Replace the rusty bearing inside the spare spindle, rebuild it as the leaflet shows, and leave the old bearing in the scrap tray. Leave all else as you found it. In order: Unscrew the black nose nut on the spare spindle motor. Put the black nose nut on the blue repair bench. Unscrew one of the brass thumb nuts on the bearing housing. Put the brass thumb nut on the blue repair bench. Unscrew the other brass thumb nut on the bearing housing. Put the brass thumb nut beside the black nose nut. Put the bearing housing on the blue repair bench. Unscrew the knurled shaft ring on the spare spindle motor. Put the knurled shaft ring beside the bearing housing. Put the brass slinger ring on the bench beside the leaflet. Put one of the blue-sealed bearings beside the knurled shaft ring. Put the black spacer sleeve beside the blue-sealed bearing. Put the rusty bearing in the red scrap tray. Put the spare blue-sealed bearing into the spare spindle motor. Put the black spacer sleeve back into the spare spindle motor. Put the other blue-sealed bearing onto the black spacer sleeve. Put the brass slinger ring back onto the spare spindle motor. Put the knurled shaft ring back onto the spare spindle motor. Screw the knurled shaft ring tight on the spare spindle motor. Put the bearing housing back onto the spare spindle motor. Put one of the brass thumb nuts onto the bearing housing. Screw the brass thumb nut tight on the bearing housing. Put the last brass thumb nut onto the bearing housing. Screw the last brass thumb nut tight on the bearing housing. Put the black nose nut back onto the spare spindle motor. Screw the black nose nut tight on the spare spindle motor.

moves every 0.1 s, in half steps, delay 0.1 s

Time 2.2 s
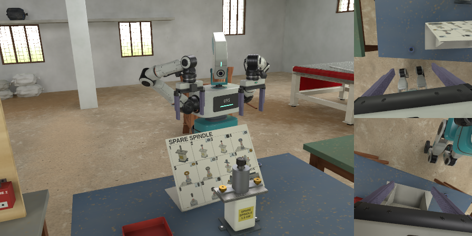C517 R515600582500600500586500551128e460555629 L595602600500600500414500449128e623551668

hold
R500496500 L500496500
R500488500e500488500 L500488500e500488500
R500478500e500476500 L500478500e500474500
R500466500e500464500 L500466500e502464499
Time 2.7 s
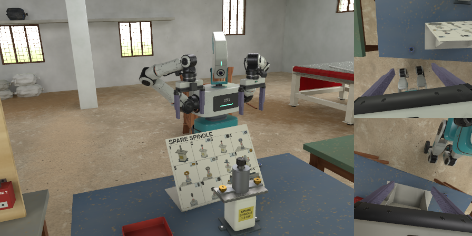C517 R515597582500600500586500551128e460553629 L595600600500600500414500449128e623549668

R500456500e500458500 L500456500e500460500
R500448500e503454501 L500448500e496458499
R500450500e503456501 L500450500e496460499
R500458500e502458499 L500458500e498460501
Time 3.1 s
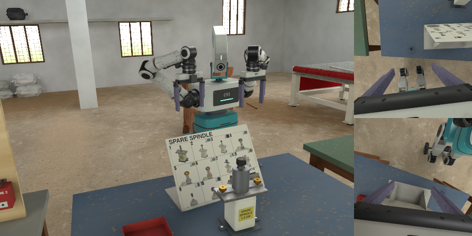C517 R515586582500600500586500551128e461543629 L595589600500600500414500449128e622540667

R500462500e500460500 L500462500e500460500
R500460500e500460500 L500460500e500460500
R500460500e500460500 L500460500e500460500
R500460500e500460500 L500460500e500460500
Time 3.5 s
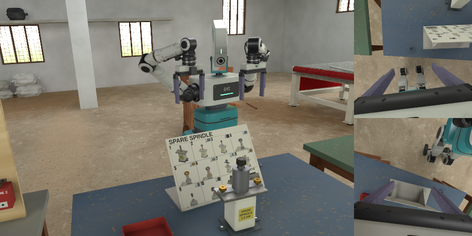C517 R515577582500600500586500551128e461534629 L595580600500600500414500449128e622531667

R500460500e500460500 L500460500e500460500
R500462500e498462501 L500462500e502460499
R500462500e497462499 L500462500e502460499
R500460500e500460500 L500460500e500458500
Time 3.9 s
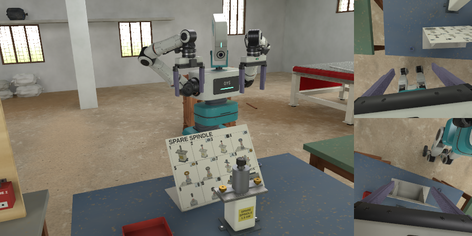C517 R515569582500600500586500551128e461525629 L595571600500600500414500449128e622522667

R500460500e500458500 L500460500e500458500
R500458500e500458500 L500458500e500458500
R500460500e500458500 L500460500e500458500
R500460500e500460500 L500460500e500458500
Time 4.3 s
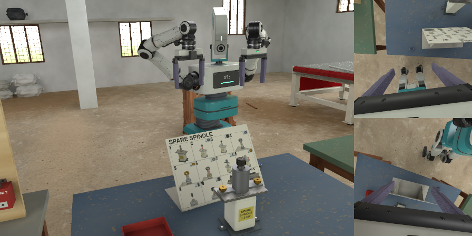C517 R515560582500600500586500551128e461516629 L595562600500600500414500449128e622513667

R500464500e497462499 L500464500e503460501
R500474500e496466499 L500472500e506460500
R500486500e496480499 L500486500e504476501
hold
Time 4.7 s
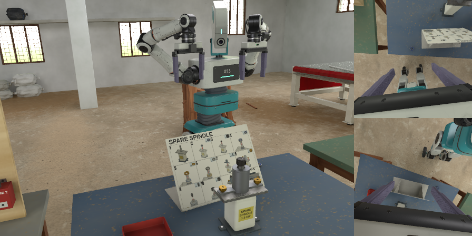C517 R515554583500600500586500551128e460509629 L595557600500600500414500449128e623505667

hold
hold
R500498500
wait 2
Le512510492
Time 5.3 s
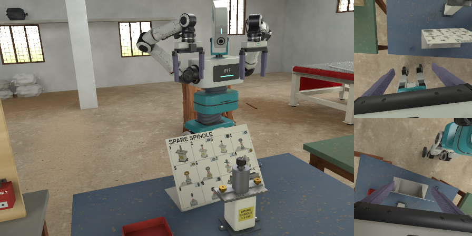C517 R515554582500600500586500551128e460509629 L595557600500600500414500449128e623505668

Le520520485
Le522522484
L500500500e518522483
Le514520487
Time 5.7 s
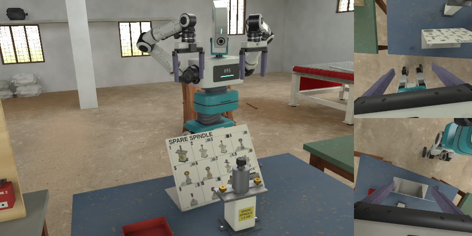C517 R515554582500600500586500551128e460509629 L595556600500600500414500449128e627510664

hold
hold
hold
B500500499
B500500495
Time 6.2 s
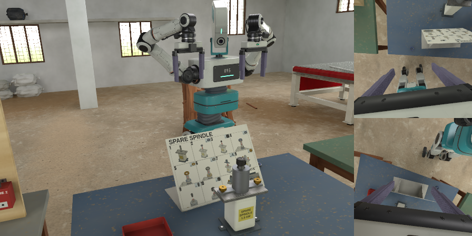C517 R515554582500600500586500551128e460509629 L595557600500600500414500449128e628511663

B500500488
B500500479
R498500501 B500500471
B500500463
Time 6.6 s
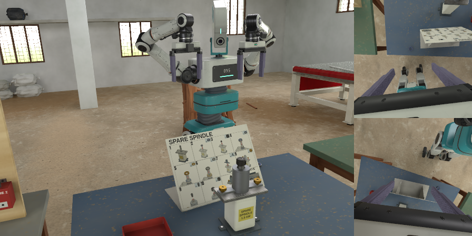C517 R509554584500600500588500547128e456509635 L590557598500600500412500453128e625511659

R498500501 L497500499 B500500456
B500500450
R498500501 B500500444
B500500438
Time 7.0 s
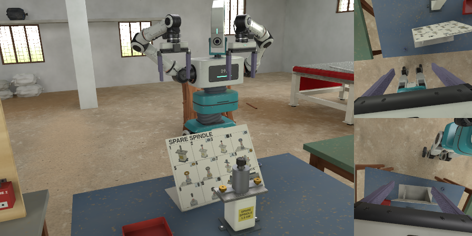C517 R493554592500600500594500534128e447510650 L574557594500600500406500466128e618511649

B500500433
B500500429
B500500425
B500500422
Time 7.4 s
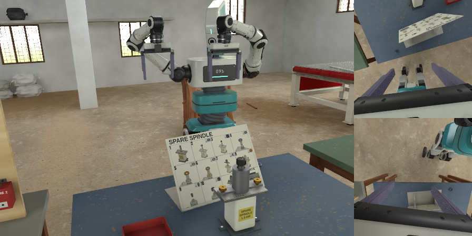C517 R471554608500600500599500514128e438510675 L551557593500600500401500486128e605511637

L498498501 B500500420
R499500503 B500500419
B500500418
B500500418
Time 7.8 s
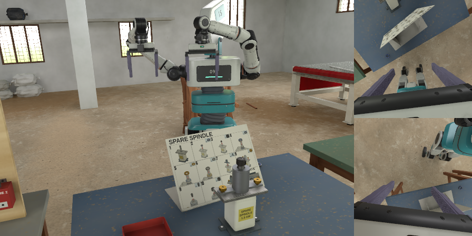C517 R450554632500600500599500489128e435510705 L524556597500600500401500511128e587511627

R500498500 B500500419
B500500421
B500500424
B500500427
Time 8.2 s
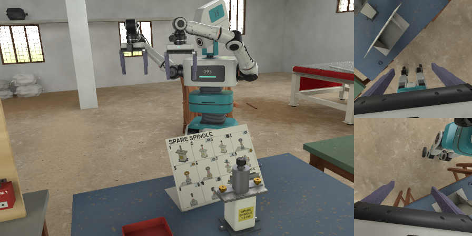C517 R436554659500600500594500465128e439510734 L500556608500600500406500535128e567511622

B500500431
B500500436
B500500441
R501500497 L502500499 B500500447
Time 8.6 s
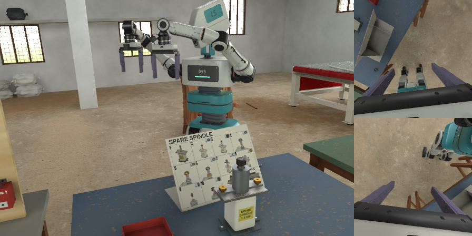C517 R430554685500600500584500446128e447510757 L481556621500600500416500553128e551511621

B500500453
B500500460
B500500468
B500500476
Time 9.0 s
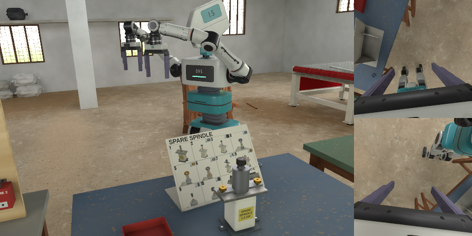C517 R429554702500600500576500435128e455510770 L471556632500600500424500565128e541511622

R499500498 L501500497 B500500483
B500500491
R501500497 B501500499
B505500508
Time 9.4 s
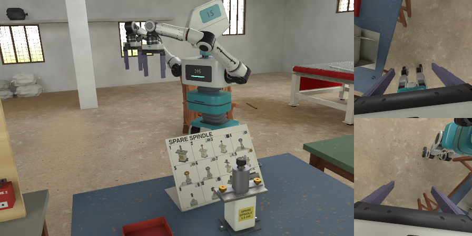C517 R429554707500600500573500432128e457509773 L468556636500600500426500568128e539511622

R499500498 B510500518
L499502496 B515500527
B519501535
L501502497 B524501543
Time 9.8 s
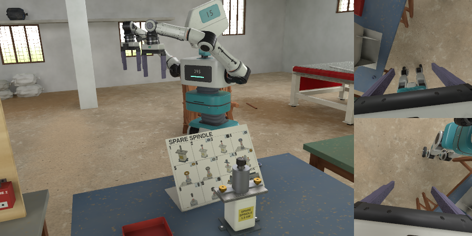C517 R425554696500600500578500437128e448509760 L469556627500600500422500563128e541511617

R501500497 B528501551
L501500496 B532502558
B535502564
R501500496 B538502569
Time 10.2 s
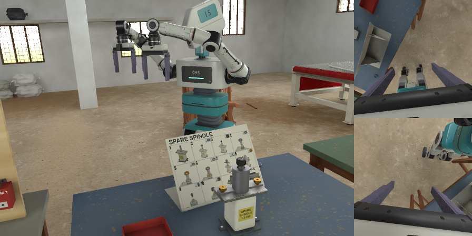C517 R420554664500600500587500450128e432509730 L475556603500600500413500550128e548511604

B541503573
B543503576
B544503579
B544503581
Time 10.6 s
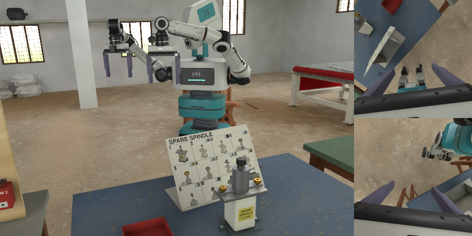C517 R422554619500600500596500471128e418509685 L489556573500600500404500529128e560511590

B544504581
B544504580
B543503578
B542503576
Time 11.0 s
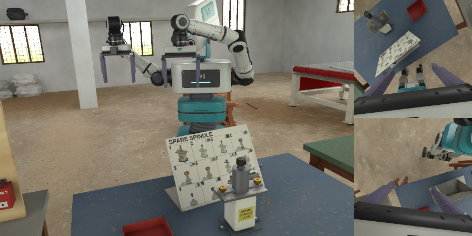C517 R435554573500600500600500496128e415509636 L512556545500600500400500504128e576511579

B540503572
B537502567
B533502561
B530501555
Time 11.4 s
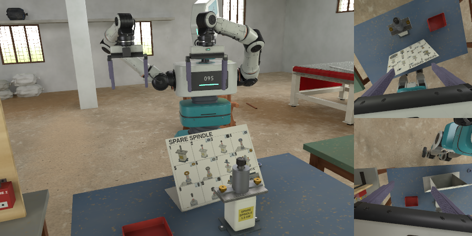C517 R456554537500600500599500517128e422509595 L536557525500600500401500483128e592511573

B526501547
R499500503 B522501540
B517501531
B513500523
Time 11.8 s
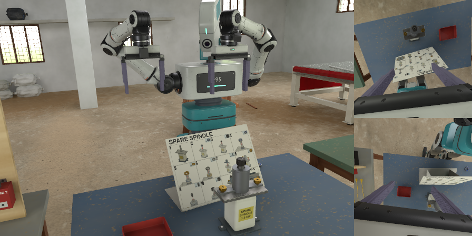C517 R472554516500600500595500531128e430509572 L554557515500600500405500469128e601511570

L497500503 B508500514
R496500501 L496500501
hold
hold
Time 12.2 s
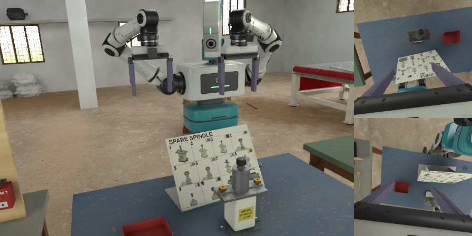C517 R477554511500600500594500534128e432509567 L559557513500600500406500466128e603511570

hold
hold
hold
R498500501500502500500
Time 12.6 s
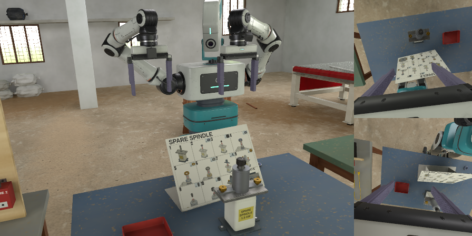C517 R477554512500600500594500534128e432509567 L558557514500600500406500466128e603511570

R492500501499504498500
R485500501499508498500
R479502501497512497500
R473502501496518495500
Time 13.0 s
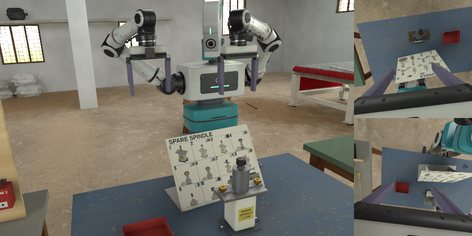C517 R475554512501600499596499529128e429512569 L558556514500600500406500466128e603511570

R466504501498522494500e479518518
R462508500498524494500e477522520
R461512503497526492500e473530520
R461516503499528490500e470538519
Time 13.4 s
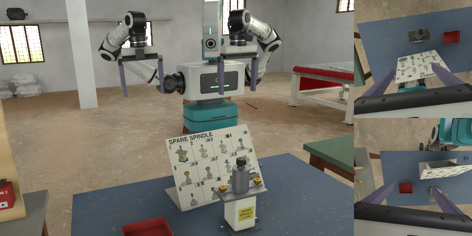C517 R467555512506600496599495513128e424517573 L559557514500600500406500466128e603511570

R461518503501530489500
R464524500501530489500
R470528498500530487500
R474532498502530487500
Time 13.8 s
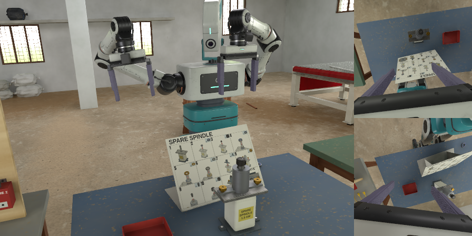C517 R459560512514599494598485490128e417528576 L558556514500600500406500466128e603511570

R482536496504530488500e478558497
R491538492506528487500e482562489
R501540489506526487500e486562484
R513540487507524489500e492558475
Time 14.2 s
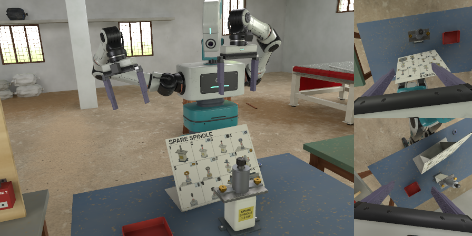C517 R456568511523597492592475468128e413542574 L558557514500600500406500466128e603511570

R527540486511524490500e498558463
R542540486515524488500e504558450
R556540485518524492500e511552446
R568536487520524495500
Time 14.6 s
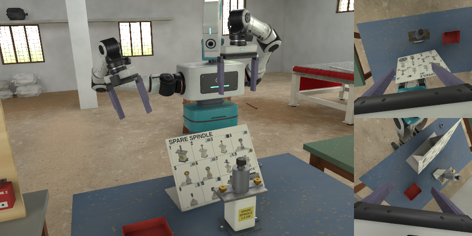C517 R463577508531595496582472450128e414554565 L558556514500600500406500466128e603511570

R573532492520522497500e525534437
R574522494520520502500e529518437 Le502496499
R572514494515520507500e532504438 Le498500501
R575508495512520511500e540498433
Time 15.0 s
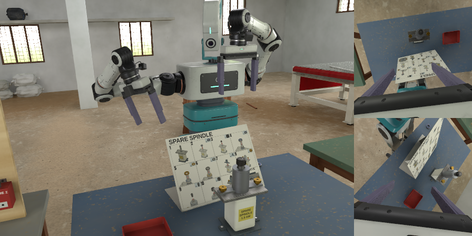C517 R478583506531595505572480434128e420559551 L558557514500600500406500466128e603511570

R569504497509518514500e539488442 Le500500500
R557502499507518514500e537478453
R546496499503516516500e536472458
R540494501500516517500e536472462
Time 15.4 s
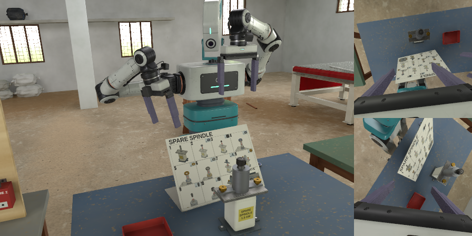C517 R492583505521598508564493423128e428555539 L559557514500600500406500466128e603511570

R534492501498516518500e530470471
R528492501497514516500e528472476
R521492499494512515500e525472481
R516494499494512513500e521474487
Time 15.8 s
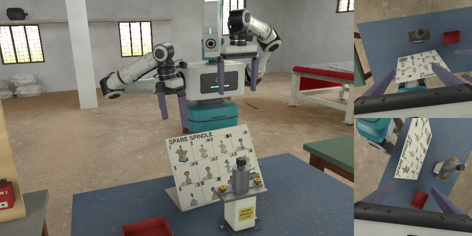C517 R499582505508600505555499416128e435548533 L559556514500600500406500466128e603511570

R513494500495510510500e518476490
R508494499496508508500e513482494
R506496500498506505500e511488494
R504498499499504503500
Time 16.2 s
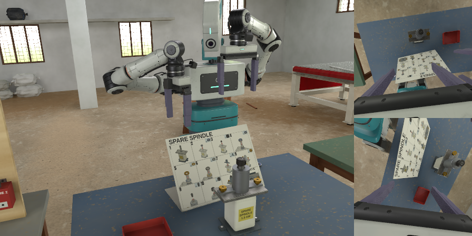C517 R501580505501600501549500413128e438544531 L559557514500600500406500466128e603511570

hold
hold
hold
R513498494500520500460e506482500 L514500510
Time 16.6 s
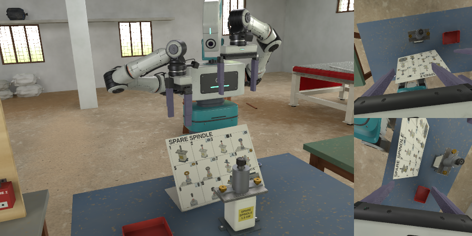C517 R502580505500600500548500412128e438544531 L558556514500600500406500466128e603511570

R528496484500544500460e518460498 L533500522
R546492474500570500460e532458489 L555498536
R556492466498592501460e548462479 L571498545
R561496462498602501460 L587500557
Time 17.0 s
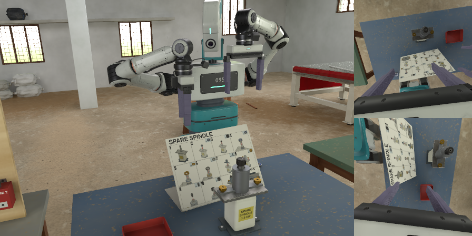C517 R510579500500600501499501400088e446535529 L569556521500600499406500466128e618508575

R562496460498604501460 L599500565
R564498459499604498500 L604500570
R563500461497606499500 L604500570e596506571
R563504461497606499500 L604500570e587510576
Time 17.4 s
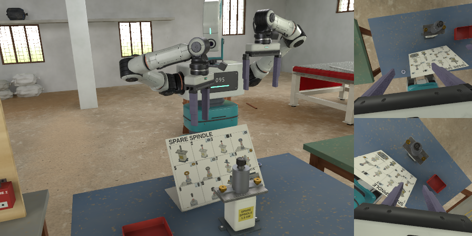C517 R524579491500600501428500431048e460531523 L591557535500600499406499466128e641508589

R563506461497604499500 L604498570e581520576
R562510460498604501500 L604498570e575528576
R562512460500606500500 L604500570e569534578
R563516461497606499500 L606500569e558532584
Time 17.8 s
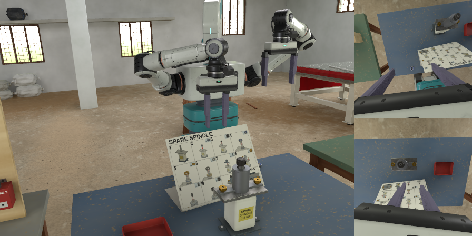C517 R538581482500600501400500504048e475528520 L614557551499600499406499466128e659514607

R559522463497606499500 L604498568e545526588
R556532466498606501500 L590498560e534528575
R550542468498604501500 L574500551e528532556
R541552473497602499500 L557500536
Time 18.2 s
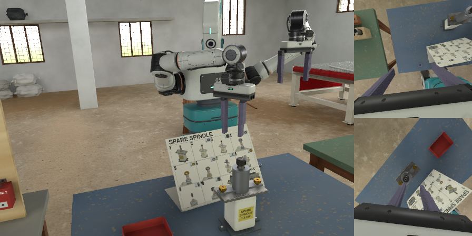C517 R550587475499600501433499574048e491529519 L634557564499600499406499466128e668521624

R529556479497596499500 L538498525
R515546488499574498500 L519498512
R507534496500552500500
R502518499500528500500
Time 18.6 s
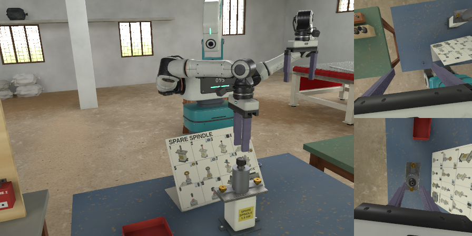C517 R555597472500600500484500599048e495533517 L639556567500600500406500466128e669524627

hold
hold
hold
hold
R499514498500500500495
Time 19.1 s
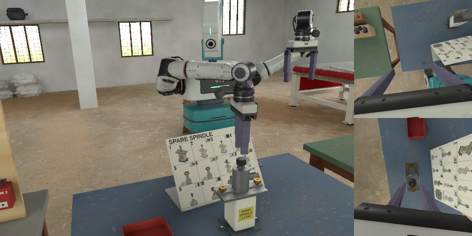C517 R555598472500600500488500599048e495533517 L639556567500600500406500466128e669524627

R499528498
R499538498
R501540497
R500538500e499508496
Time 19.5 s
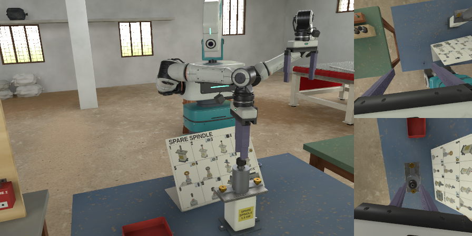C517 R555604471500600500488500599043e495537516 L639556567500600500406500466128e669524626

R500530500
R500516500
R500506500500500500460
R500500500500500500460
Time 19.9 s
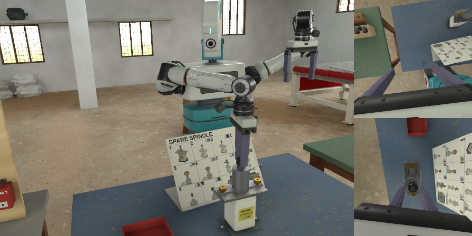C517 R555610471500600500488500599033e495537516 L639556567500600500406500466128e669524627

R500500500500500500490
R500500500500500500490
R500500500500490500490
R500500500500450500500
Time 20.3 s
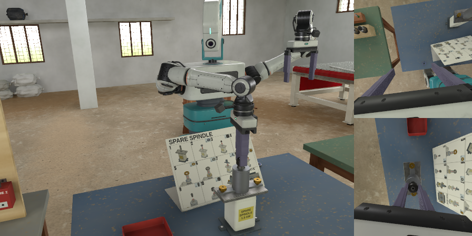C517 R555610471500600500486500599031e495537516 L639556567500600500406500466128e669524627

R500500500500406500500
R500500500500386500500
R500500500500382500500
R500500500500382500500
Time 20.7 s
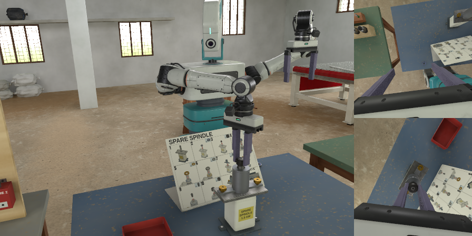C517 R555610471500600500420500560031e494540515 L639556567500600500406500466128e669524627

R500500500500382500500
R500500500500380500500
R500500500500380500500
R500500500500382500500
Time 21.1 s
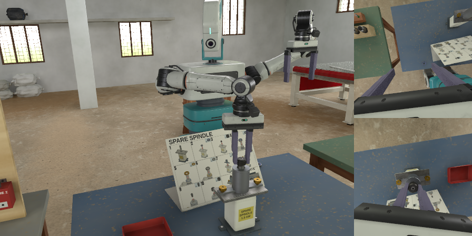C517 R555610471500600500403500474031e493542515 L639556567500600500406500466128e669524627

R500500500500382500500
R502500499500382500500
R502500499500382500500
R502500499500382500500e504502499
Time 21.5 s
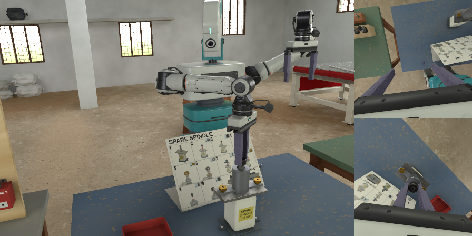C517 R554610471500600500460500409031e493544514 L639556567500600500406500466128e669524627

R502500499500382500500
R502500499500380500500
R502500499500380500500
R503500501500382500500
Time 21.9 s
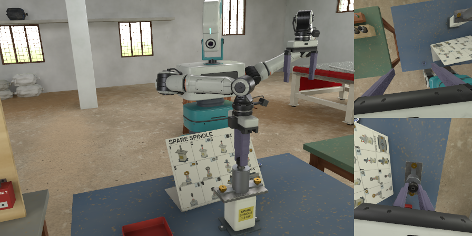C517 R554610471500600500547500412031e493545514 L639556567500600500406500466128e669524627

R503500501500382500500
R501500502500382500500
R501500502500382500500
R501500502500380500500
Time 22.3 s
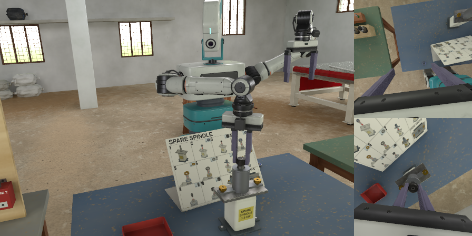C517 R555610471500600500598500481031e492547514 L639556567500600500406500466128e669524627

R501500502500388500512
R501500502500432500500
R501500502500476500500
hold
